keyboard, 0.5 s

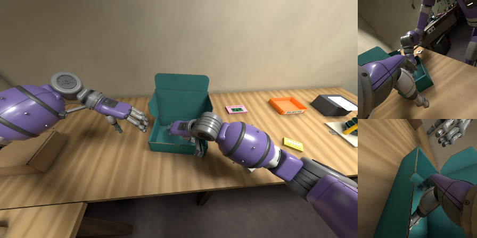R 11 461 327, 12 94 33, -91 -2 40, 96, tips 15 -13 123, 21 106 124, 4 107 125, -13 107 122. L -179 352 284, 24 97 -3, -96 25 10, 90, tips 15 6 124, 21 -99 125, 4 -99 125, -12 -100 121. Base. Head 0 46. Camera 474, 0 72 69, 100 0 0

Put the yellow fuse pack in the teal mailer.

R> d1 r61 s3 x20 thumb -8 7 -1 index -2 -14 2 middle 0 -12 0 ring 0 -13 0
